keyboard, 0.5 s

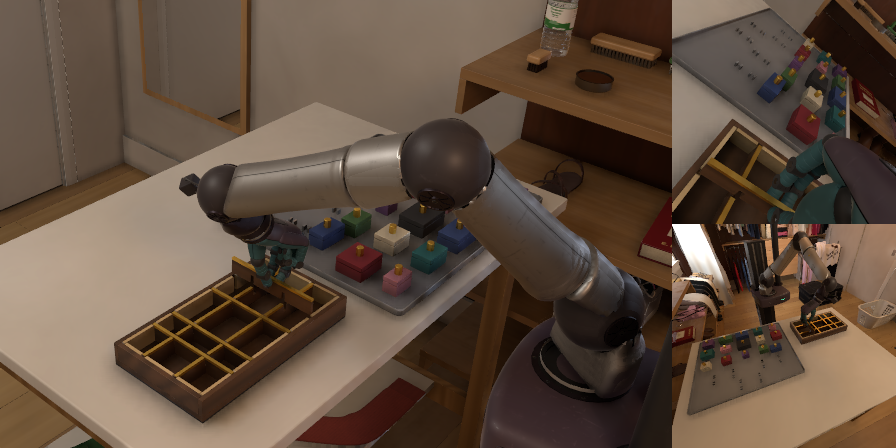R -53 800 1115, 1 100 0, 63 -1 78, 1, tips 15 38 124, 24 53 125, 6 54 125, -10 43 56, -22 42 51. Base. Camera 880, 3 53 85, 100 -6 0

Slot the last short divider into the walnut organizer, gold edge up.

> a1 f10 e1 l1 x1
